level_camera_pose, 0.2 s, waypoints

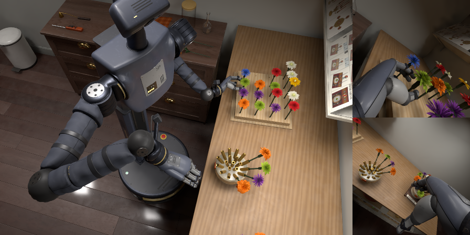R 1 836 318, 0 100 -1, 98 0 -20, 96, tips 15 -12 123, 21 106 124, 4 106 125, -13 107 122, -28 104 102. L 363 1175 962, 98 16 -14, -14 5 -99, 28, tips 15 -26 124, 23 -68 125, 7 -68 125, -10 -41 66, -22 -39 59. Base. Camera 2076, -1 84 54, 100 1 0
R500709329500600499598500480096t500500500i500500500m500500500r500500500l500500500 L591794491598516486486505401028t500500500i500500500m500500500r500500500l500500500 B500500500

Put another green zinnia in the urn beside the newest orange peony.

L592793490l500501499
